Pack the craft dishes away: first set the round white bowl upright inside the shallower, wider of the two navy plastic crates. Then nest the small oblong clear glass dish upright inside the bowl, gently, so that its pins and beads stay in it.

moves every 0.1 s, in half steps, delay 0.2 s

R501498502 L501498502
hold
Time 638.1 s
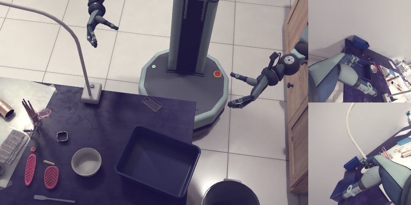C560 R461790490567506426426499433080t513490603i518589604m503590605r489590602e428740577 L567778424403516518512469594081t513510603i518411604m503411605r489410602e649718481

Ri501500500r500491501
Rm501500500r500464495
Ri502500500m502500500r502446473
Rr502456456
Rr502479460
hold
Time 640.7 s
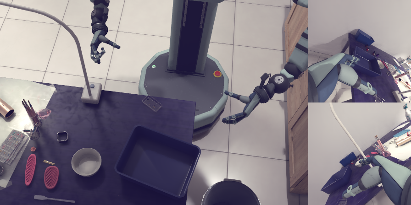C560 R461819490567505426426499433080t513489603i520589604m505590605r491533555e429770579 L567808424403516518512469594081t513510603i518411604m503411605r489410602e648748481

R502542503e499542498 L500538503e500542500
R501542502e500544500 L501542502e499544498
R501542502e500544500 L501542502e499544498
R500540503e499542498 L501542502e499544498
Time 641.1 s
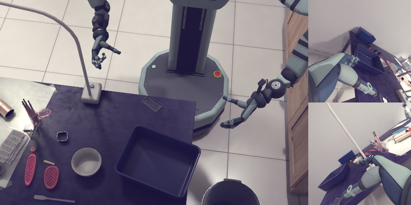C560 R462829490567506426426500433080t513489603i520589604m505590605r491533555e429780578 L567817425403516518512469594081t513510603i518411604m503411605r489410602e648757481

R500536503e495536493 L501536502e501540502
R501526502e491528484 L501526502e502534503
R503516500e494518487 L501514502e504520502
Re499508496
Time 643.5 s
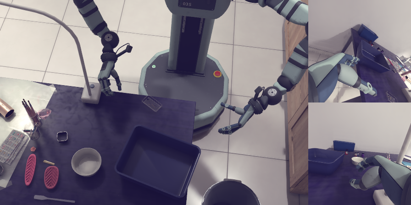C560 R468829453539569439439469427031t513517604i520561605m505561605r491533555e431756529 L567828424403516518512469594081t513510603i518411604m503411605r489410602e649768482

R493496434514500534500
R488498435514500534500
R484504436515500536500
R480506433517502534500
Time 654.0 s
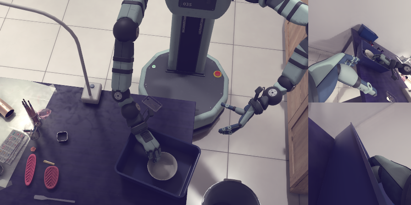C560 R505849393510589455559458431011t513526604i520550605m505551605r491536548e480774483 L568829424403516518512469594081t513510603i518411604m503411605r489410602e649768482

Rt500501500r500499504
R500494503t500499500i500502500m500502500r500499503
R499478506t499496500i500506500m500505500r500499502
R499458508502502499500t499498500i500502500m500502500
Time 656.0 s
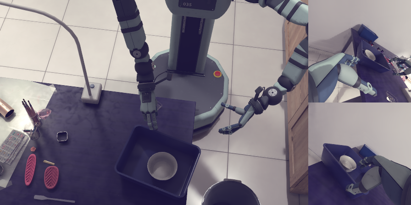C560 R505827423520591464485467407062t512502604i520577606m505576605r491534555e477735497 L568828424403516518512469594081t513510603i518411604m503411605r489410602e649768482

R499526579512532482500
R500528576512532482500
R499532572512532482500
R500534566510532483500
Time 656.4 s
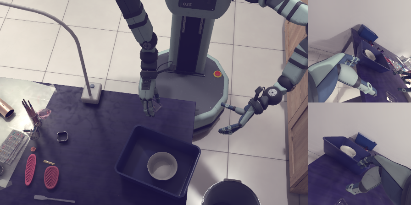C560 R505833440525591466460478411062t512502604i520577606m505576605r491534555e477734498 L568828424403516518512469594081t513510603i518411604m503411605r489410602e649768482

R498538553508530484500
R498540538508526484500
R499538523508522487500
R498532511504516492500
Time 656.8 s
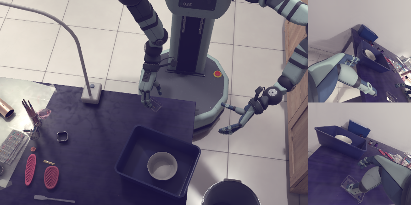C560 R505841452529590466440490421062t512502604i520577606m505576605r491534555e485737493 L568828424403516518512469594081t513510603i518411604m503411605r489410602e649768482

R498518504502508496500
hold
hold
R500500503
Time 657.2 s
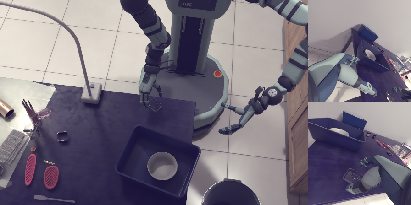C560 R505846454531589467432496426062t512502604i520577606m505576605r491534555e488743490 L568829424403516518512469594081t513510603i518411604m503411605r489410602e649768482

R500502503
R498506504500502500500
R496508505
R498508504498502501500
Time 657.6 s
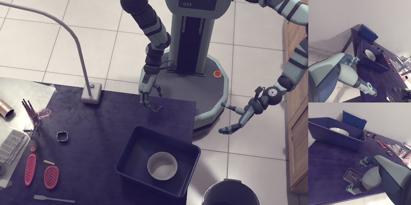C560 R505847454531589467432496426062t512502604i520577606m505576605r491534555e488743490 L568828424403516518512469594081t513510603i518411604m503411605r489410602e649768482

R498508504498502501500
R498508504499504498500
R495508503
R495508503500502500500
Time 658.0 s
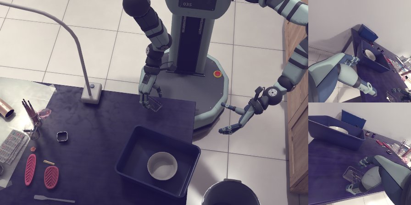C560 R505849454530589466431495428062t512502604i520577606m505576605r491534555e490745488 L568829424403516518512469594081t513510603i518411604m503411605r489410602e649768482

R497510502
R500512503
R500512503
R500510503
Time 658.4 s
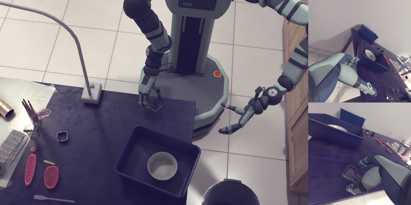C560 R504851454530589465430495429062t512502604i520577606m505576605r491534555e490747487 L568828424403516518512469594081t513510603i518411604m503411605r489410602e649768482

R500510503
R500510503
R500510503
R500498503
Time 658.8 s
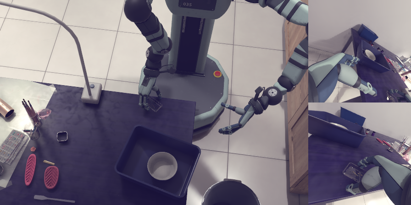C560 R504853455530589465430495428062t512502604i520577606m505576605r491534555e491750486 L568829424403516518512469594081t513510603i518411604m503411605r489410602e649768482

R500498503
hold
hold
hold
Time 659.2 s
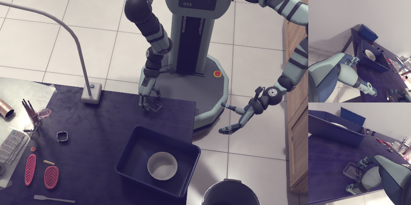C560 R504853454529589465430495428062t512502604i520577606m506576605r491534555e491750486 L568829424403516518512469594081t513510603i518411604m503411605r489410602e649768482

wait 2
R500498503
Rt500503500m500498500
Rt500507500i500496500m500495500
hold
Rt500506500m500495500
Rt500505500i500496500m500495500
R500498503t500505500i500496500m500495500
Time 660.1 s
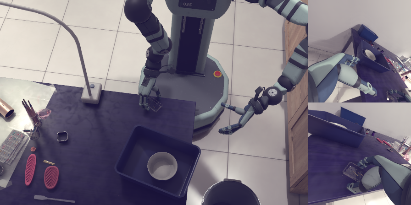C560 R504853455530589465430495428054t513507604i520574606m505573605r491534555e491750486 L568828424403516518512469594081t513510603i518411604m503411605r489410602e649768482

Rt500504500i500496500m500495500
Rt500504500i500496500m500498500
Rt500499500i500495500m500501500
Ri500495500
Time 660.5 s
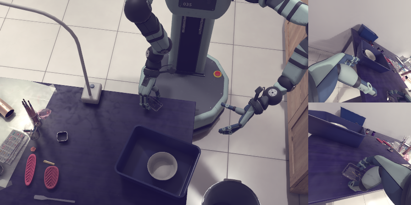C560 R504853455530589465430495428045t513512604i520569606m505568605r491534555e491750486 L568829424403516518512469594081t513510603i518411604m503411605r489410602e649768482

Rt500504500i499499500m500497500
Rt501512499i499497499m500494499r500500498
Rt501519497i499494499m500491498
Rt501518497i499492499r500500497
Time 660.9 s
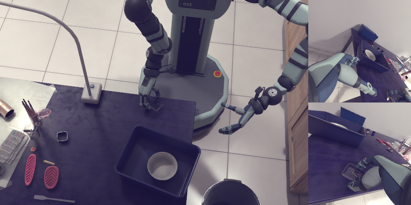C560 R504853455530589465430495428044t512510604i520566606m505569605r491534555e491750486 L568828424403516518512469594081t513510603i518411604m503411605r489410602e649768482

Rt501518497i499491499m500490498
Rr500500498
R498496501r500500498
R498488501r500500498
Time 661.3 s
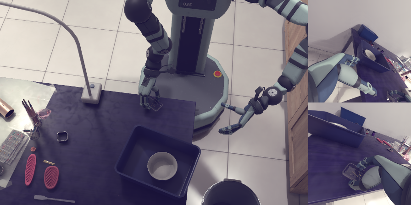C560 R504853455530589465430495428041t513513604i520567605m506567605r491534552e491750486 L568829424403516518512469594081t513510603i518411604m503411605r489410602e649768482

R500476503
R500460503m499491498r500501498
R500448503
R500446503
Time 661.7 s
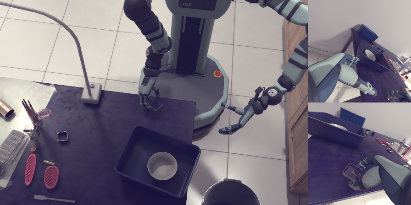C560 R504851454530589465430495428041t513513604i520567605m506567605r491534550e491748487 L568829424403516518512469594081t513510603i518411604m503411605r489410602e649768482

R500452503r500501498
R498470501
hold
hold
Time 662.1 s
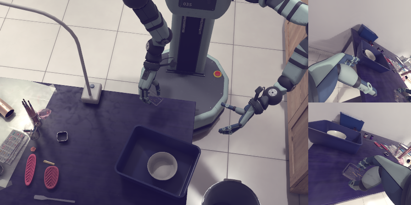C560 R504841455529589465430495429041t513513604i519567605m505567605r491535549e489738492 L568828424403516518512469594081t513510603i518411604m503411605r489410602e649768482

hold
hold
R501490484
R505480465
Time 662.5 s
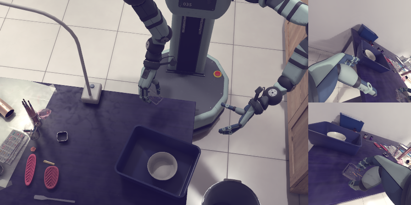C560 R504839454529589465430495429041t513513604i519567605m505567605r491536547e489737493 L568829424403516518512469594081t513510603i518411604m503411605r489410602e649768482

R507470444498500501500
R508464428
R509460415498500501500
R511462409
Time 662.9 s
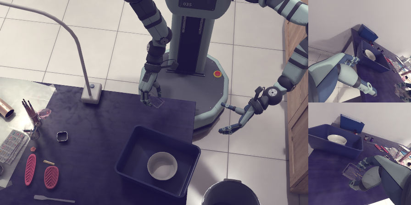C560 R505836447529589465430495429041t512513604i519567605m505567605r491536547e487735495 L568828424403516518512469594081t513510603i518411604m503411605r489410602e649768482

R513466408497500500500
R512472406
R509480405498500501500t500518497i500492499
R511486404497500502500
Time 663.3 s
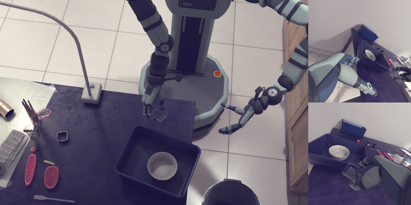C560 R508828428528589464430494429041t513513604i519567605m505567605r491536547e487734495 L568829424403516518512469594081t513510603i518411604m503411605r489410602e649768482

R511498404
R509508405
R509518408498500501500
R508528414497500502500
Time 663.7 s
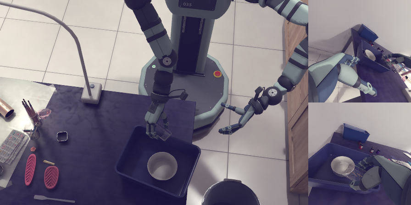C560 R511826407527589463430492429041t512513605i520567605m505567605r491536547e492742490 L568829424403516518512469594081t513510603i518411604m503411605r489410602e649768482

R506538429
R502542447497502502500
R500540473
R500536493
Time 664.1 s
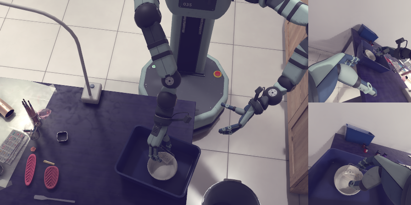C560 R513832388527589463430491429041t512513605i520566605m505567605r491536547e500759483 L568829424403516518512469594081t513510603i518411604m503411605r489410602e649768482

R497520500
hold
R498498504
hold
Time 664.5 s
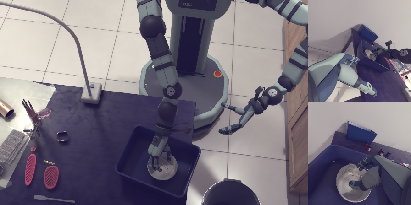C560 R514839384526589462430490429041t511513605i520566605m505567605r491536547e504769482 L568829424403516518512469594081t513510603i518411604m503411605r489410602e649768482

hold
R498500504
R497504502
R497506502
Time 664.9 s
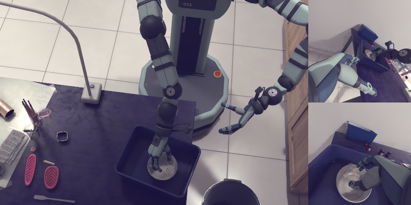C560 R514839384526589461430490429041t511513605i520566605m505567605r491536547e504769482 L568828424403516518512469594081t513510603i518411604m503411605r489410602e649768482

R497506502
R498506504
R498506504
R498506504t502518496
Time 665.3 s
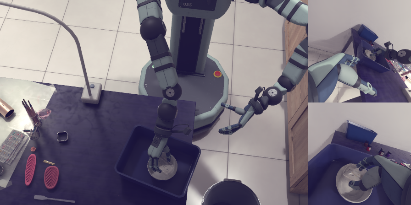C560 R514840383526589461430490429041t511513605i520566605m505567605r491536547e504771481 L568829424403516518512469594081t513510603i518411604m503411605r489410602e649768482

R499506506
R499506506
R499506506
R499508506
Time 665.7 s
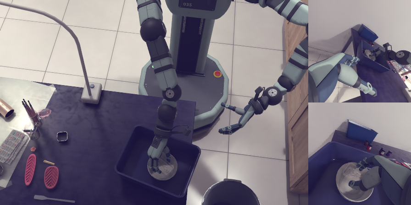C560 R514842383526589461430490429041t512513604i520567605m505567605r491536547e504772481 L568829424403516518512469594081t513510603i518411604m503411605r489410602e649768482

R501508504
R501506504
R499506506
R497508507
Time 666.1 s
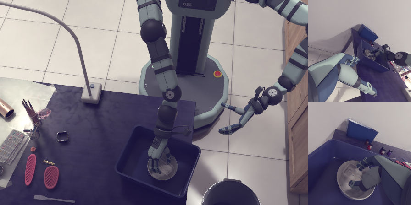C560 R514844384526589461430490429041t512513604i520567605m505567605r491536547e504774481 L568829424403516518512469594081t513510603i518411604m503411605r489410602e649768482

R498508504
R498508504
R498510504
R498498504
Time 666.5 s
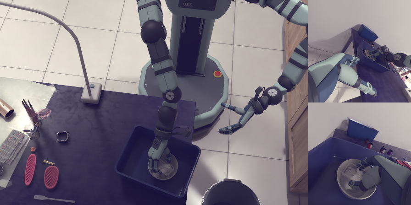C560 R514846384526588461430490429041t512513604i520567605m505567605r491536547e505775481 L568828424403516518512469594081t513510603i518411604m503411605r489410602e649768482

hold
hold
hold
hold
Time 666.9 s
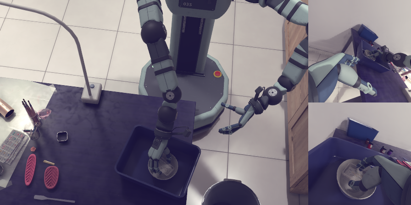C560 R514846384526589461430490429041t513513604i520567605m505567605r491536547e505775481 L568829424403516518512469594081t513510603i518411604m503411605r489410602e649768482

hold
Rt501513498i500494499m500494498
Rt500504500i500498500m500498500
Rt500499500i500501500m500501500
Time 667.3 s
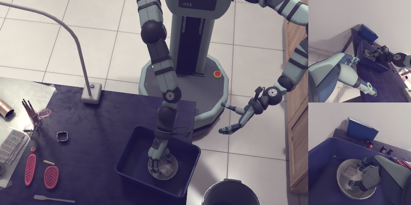C560 R514846384526589461430490429041t513513604i520567605m505567605r491536547e505775481 L568829424403516518512469594081t513510603i518411604m503411605r489410602e649768482

hold
Rt500499500i500501500m500501500
Ri500501500m500501500
Rt500497500i500504500m500503500
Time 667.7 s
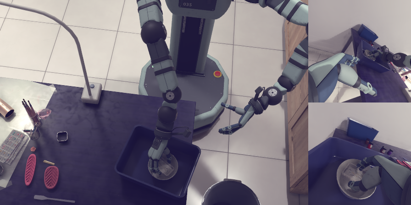C560 R514846384526589461430490429044t513511604i520568605m505568605r491536547e505775481 L568828424403516518512469594081t513510603i518411604m503411605r489410602e649768482

Rt500494500i500505500m500505500r500499503
Rt500495500i500503500m500504500r500498505
Rt500497500m500501500r500498505
R498494504r500499505
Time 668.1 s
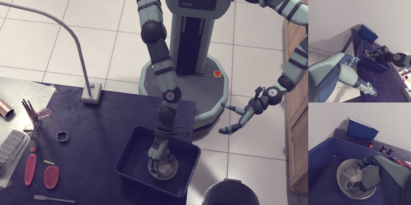C560 R514846384526589461430490429052t513507604i520572605m505572605r491535549e505775481 L568829424403516518512469594081t513510603i518411604m503411605r489410602e649768482

R498482504
R500468503
R500460503r500500501
R499454506t500498500i500502500m500502500r500500501
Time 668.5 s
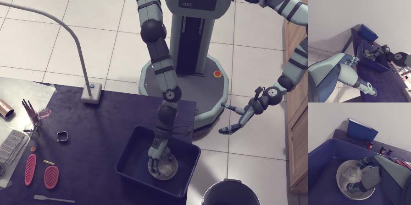C560 R514844384526589461430490429054t512506604i520572605m505572605r491534554e504774481 L568829424403516518512469594081t513510603i518411604m503411605r489410602e649768482

R498442511t500495500i500505500m500506500
R499428520t500492500i500509500m500509500
R497420534t500490500i500510500m500511500
R496420547t500489499i499508500m500511500
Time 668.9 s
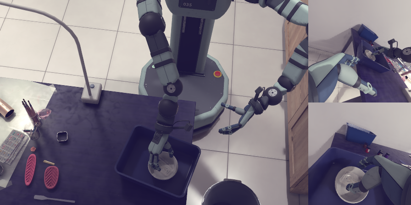C560 R514834385526589461430489429060t512503604i520576605m505576605r491534555e503765482 L568829424403516518512469594081t513510603i518411604m503411605r489410602e649768482

R496426550t500491499i499507500m500509500
R497438544502498499500i500505499
R496454532
R496468522
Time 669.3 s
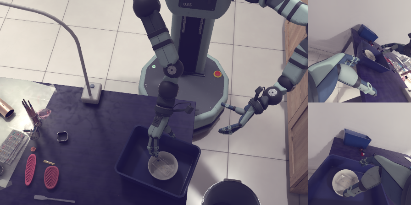C560 R513818394526588461430489430080t512491604i520587605m505589606r491534555e498747487 L568828424403516518512469594081t513510603i518411604m503411605r489410602e649768482

R498484511500500500500
hold
hold
R498498504
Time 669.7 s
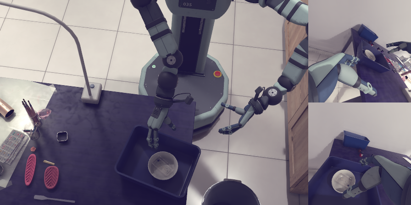C560 R513812398526589462430490429080t512489603i520589604m505590606r491534555e496740491 L568828424403516518512469594081t513510603i518411604m503411605r489410602e649768482

R498498504
hold
hold
hold
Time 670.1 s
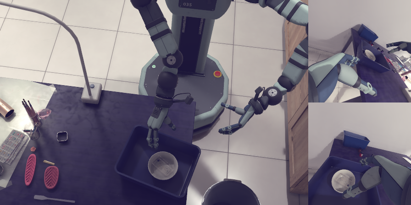C560 R513812398526589462430490429080t512489603i520589604m505590606r491534555e496740491 L568829424403516518512469594081t513510603i518411604m503411605r489410602e649768482

hold
hold
hold
hold
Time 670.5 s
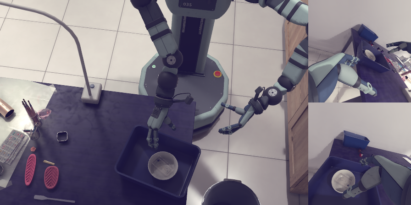C560 R513812398526589462430490429080t512489603i520589604m505590606r491534555e496740491 L568829424403516518512469594081t513510603i518411604m503411605r489410602e649768482

done
